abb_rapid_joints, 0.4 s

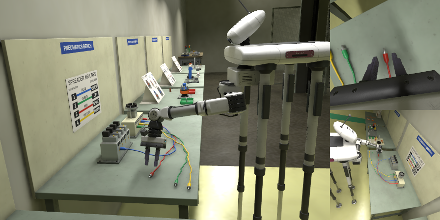R joints -84 102 98 105 -73 -79 -94, 695 351 862, 16 40 -90, 94 -35 1, 34. Torso joints 576. Base. Camera 622 1487 1420, 0 -97 -26, -100 2 -5
MoveAbsJ [-83.7,102.0,98.3,105.1,-73.4,-79.2,-94.0], vmax, fine, tool0;
g_MoveTo 34.4;
Set_torso [576.0];
Set_base [0.0,0.0,0.0];

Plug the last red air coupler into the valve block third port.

MoveAbsJ [-83.5,101.6,98.7,104.9,-72.9,-79.2,-94.5], vmax, fine, tool0;
Set_base [-0.1,0.0,0.0];
